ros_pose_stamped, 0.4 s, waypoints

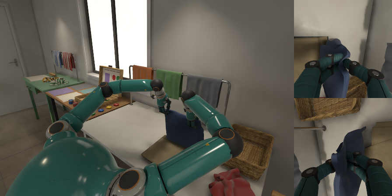R 654 -182 219, 52 -2 -86, -86 4 -52, 2, tips 0 -10 143, 12 9 144, -12 9 145. L 663 16 240, 51 -1 -86, 86 -4 51, 0, tips 0 8 142, 12 -7 144, -12 -8 145. Base. Camera -150 -476 695, 72 59 -36, 63 -78 0
right_pose: {position: {x: 0.6540, y: -0.1822, z: 0.2193}, orientation: {x: -0.667, y: 0.695, z: -0.193, w: 0.186}}
right_gripper: {position: 0.0022}
right_thumb: {thumb_x: 0.0000, thumb_y: -0.0101, thumb_z: 0.1433}
right_index: {index_x: 0.0115, index_y: 0.0089, index_z: 0.1444}
right_middle: {middle_x: -0.0115, middle_y: 0.0094, middle_z: 0.1446}
left_pose: {position: {x: 0.6630, y: 0.0162, z: 0.2401}, orientation: {x: 0.695, y: 0.667, z: 0.188, w: 0.189}}
left_gripper: {position: 0.0000}
left_thumb: {thumb_x: 0.0000, thumb_y: 0.0076, thumb_z: 0.1421}
left_index: {index_x: 0.0115, index_y: -0.0068, index_z: 0.1444}
left_middle: {middle_x: -0.0115, middle_y: -0.0076, middle_z: 0.1445}
base: {forward: 0.0000, left: 0.0000, turn_left: 0.000}

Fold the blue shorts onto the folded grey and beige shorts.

right_pose: {position: {x: 0.6273, y: -0.1810, z: 0.1870}, orientation: {x: -0.667, y: 0.694, z: -0.196, w: 0.188}}
right_gripper: {position: 0.0000}
right_thumb: {thumb_x: 0.0000, thumb_y: 0.0166, thumb_z: 0.1272}
right_index: {index_x: 0.0115, index_y: -0.0106, index_z: 0.1350}
right_middle: {middle_x: -0.0115, middle_y: -0.0113, middle_z: 0.1343}
left_pose: {position: {x: 0.6324, y: 0.0169, z: 0.2048}, orientation: {x: 0.695, y: 0.667, z: 0.189, w: 0.191}}
left_thumb: {thumb_x: 0.0000, thumb_y: -0.0153, thumb_z: 0.1277}
left_index: {index_x: 0.0115, index_y: 0.0136, index_z: 0.1335}
left_middle: {middle_x: -0.0115, middle_y: 0.0121, middle_z: 0.1343}
base: {forward: -0.0001, left: 0.0000, turn_left: 0.000}
